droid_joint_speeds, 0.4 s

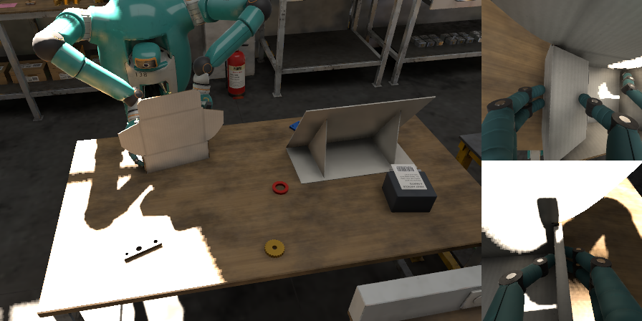R joints 110 41 -120 112 -147 66 32, 554 -114 33, 75 -7 -66, -2 -100 9, 5, tips 0 -16 144, 12 6 147, -12 6 147. L joints 108 58 -104 111 -101 44 -4, 501 91 68, 32 -25 -91, 3 -96 28, 51, tips 0 35 145, 12 -33 147, -12 -34 146. Torso joints 470. Base. Camera 1597 -117 902, -71 24 -66, 33 94 0

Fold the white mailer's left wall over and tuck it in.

[0.00, 0.00, 0.00, 0.00, 0.00, 0.00, 0.00, 1.00, 0.000, 0.000, 0.000, 0.000, 0.000, 0.000, 0.000, 0.000, 0.000, 0.11, -0.26, -0.15, 0.07, -0.64, 0.40, 0.56, 0.66, 0.000, -0.014, -0.003, 0.000, 0.006, -0.002, 0.000, 0.004, -0.001, -0.001, 0.000, 0.000, 0.000]
